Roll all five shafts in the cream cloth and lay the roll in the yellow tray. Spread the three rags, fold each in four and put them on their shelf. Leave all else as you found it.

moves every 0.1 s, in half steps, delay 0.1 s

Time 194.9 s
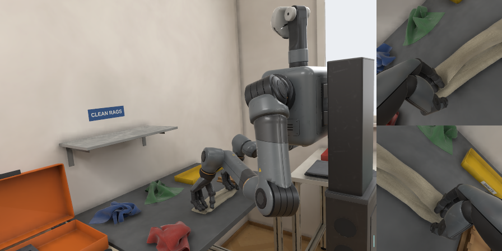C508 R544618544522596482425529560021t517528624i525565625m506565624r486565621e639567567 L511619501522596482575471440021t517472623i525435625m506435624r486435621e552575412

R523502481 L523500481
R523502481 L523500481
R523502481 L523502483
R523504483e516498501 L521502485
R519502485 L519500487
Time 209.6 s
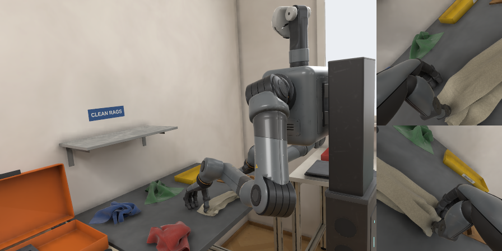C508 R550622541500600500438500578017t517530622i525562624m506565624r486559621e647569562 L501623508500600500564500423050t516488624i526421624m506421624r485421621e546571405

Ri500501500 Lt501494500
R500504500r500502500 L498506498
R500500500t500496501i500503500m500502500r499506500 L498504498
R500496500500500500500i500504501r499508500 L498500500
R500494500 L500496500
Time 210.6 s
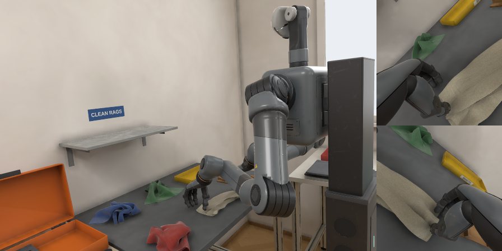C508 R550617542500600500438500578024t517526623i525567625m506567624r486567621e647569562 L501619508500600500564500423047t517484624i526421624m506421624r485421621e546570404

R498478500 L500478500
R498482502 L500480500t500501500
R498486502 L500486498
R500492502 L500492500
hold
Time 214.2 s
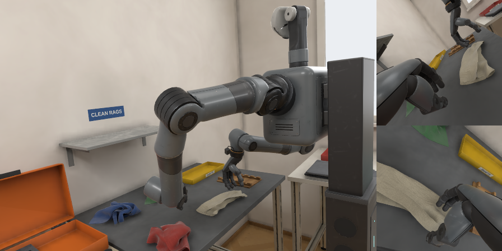C508 R544611532523592469444538574060t517509623i527585624m506585624r484584621e631574557 L482612495514590541471543415019t516471623i525435624m506435624r486434621e492513405

R496514494 L490504492508520496500
R498510496 L492504492506516498500
R498506496 L494502494504510498500
hold
L500500500500502500500
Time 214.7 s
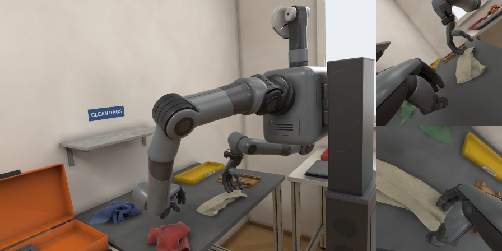C508 R543613531524592469444539574060t517509623i527585624m506585624r484584621e631574556 L480612494521588543462548421019t516471623i525435624m506435624r486434621e490516409

hold
hold
R510500490
R519500479
R523502473
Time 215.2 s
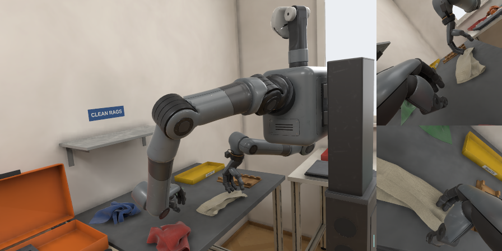C508 R545613529524592469445539574060t517509623i527585624m506585624r484584621e632575555 L480612494521588543461548421019t516471623i525435624m506435624r486434621e490516409

R523500473e514502497
R523502473498500500500e514502497
R523502473e514502493
R523502471
R523502471
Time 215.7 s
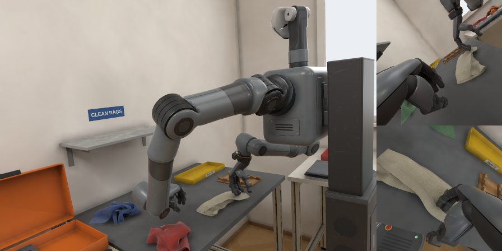C508 R552614520523592468445539573060t517509623i527585624m506585624r484584621e637575553 L480612494521588543461548421019t516471623i525435624m506435624r486434621e490516409

R521504473
R517504477
R511502486
hold
hold
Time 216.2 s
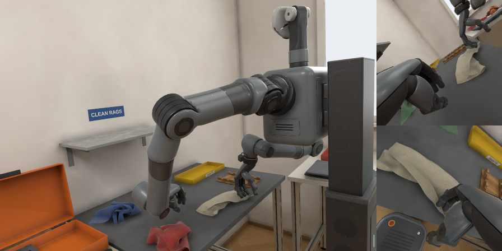C508 R555614516523592469445539573060t517509623i527585624m506585624r484584621e639576551 L480612494521588543461548421019t516471623i525435624m506435624r486434621e490516409

hold
R514500505
R524500509
R517498515
R503496520
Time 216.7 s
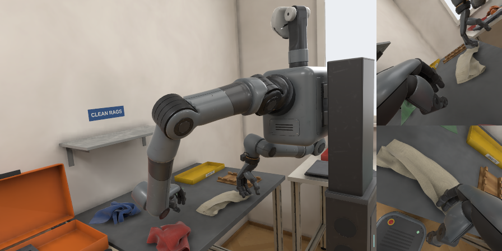C508 R558614518523592468445539573060t517509623i527585624m506585624r484584621e643575552 L480612494521588543461548421019t516471623i525435624m506435624r486434621e490516409

R486498509
R472500495
R467500487 L500500500
R467500487502500500500
R467498487e460504494
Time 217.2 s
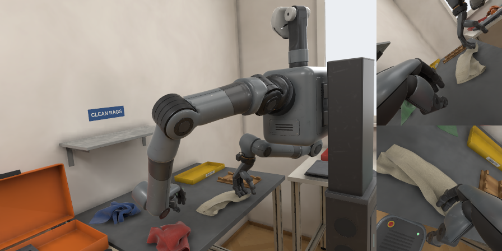C508 R551614517524592469445539574060t517509623i527585624m506585624r484584621e636577551 L480612494521588543461548421019t516471623i525435624m506435624r486434621e490516409

R467498485e460504494
R467498485e464504490
R469498485e466504489
R469498485e466502489
R469500483e466502489
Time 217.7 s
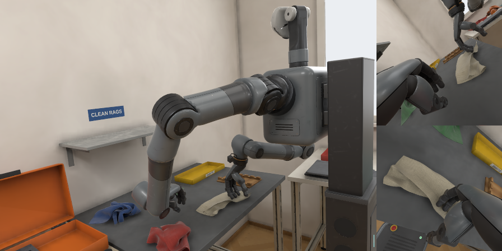C508 R542613513524592469445539574060t517509623i527585624m506585624r484584621e626577548 L480612494521588543461548421019t516471623i525435624m506435624r486434621e490516409

R469498483
R471498481
R473500481
R477500483 L500500500
R486500489
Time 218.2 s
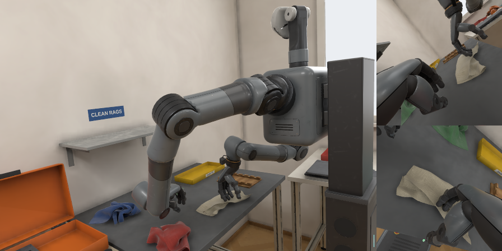C508 R535613508524592469445539574060t517509623i527585624m506585624r484584621e617578545 L480612494521588543461548421019t516471623i525435624m506435624r486434621e490516409

hold
hold
hold
R499490512
R499482524e497490526
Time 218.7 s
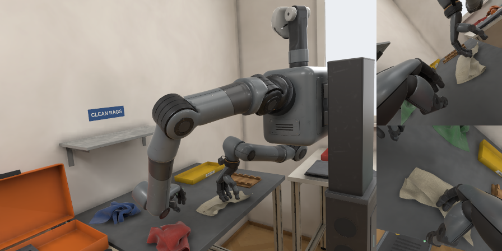C508 R534613509523592469445539574060t517509623i527585624m506585624r484584621e617577545 L480612494521588543461548421019t516471623i525435624m506435624r486434621e490516409

R497486534e494484544
R496494540e498486538
R496500542e507492524
R496504536e509496516
R505510514e512500509
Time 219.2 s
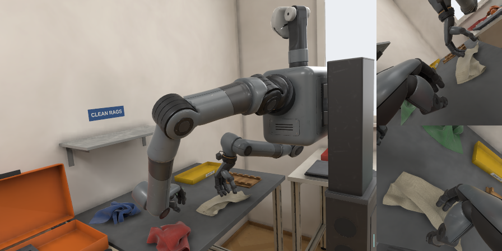C508 R533611518523592469444539574060t517509623i527585624m506585624r484584621e617575553 L480612494521588543461548421019t516471623i525435624m506435624r486434621e490516409

R516514489e514504499
R525510475
R529504471
R529500469
R529500469
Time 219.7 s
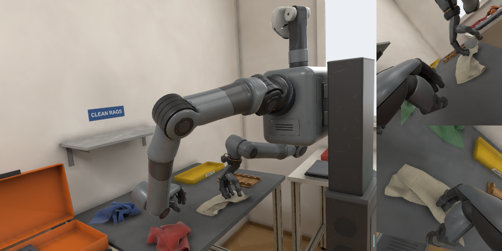C508 R539613513523592469444539574060t517509623i527585624m506585624r484584621e621576551 L480612494521588543461548421019t516471623i525435624m506435624r486434621e490516409

R529502469
R529504471
R531506471
R531506471
R527506475e514502497
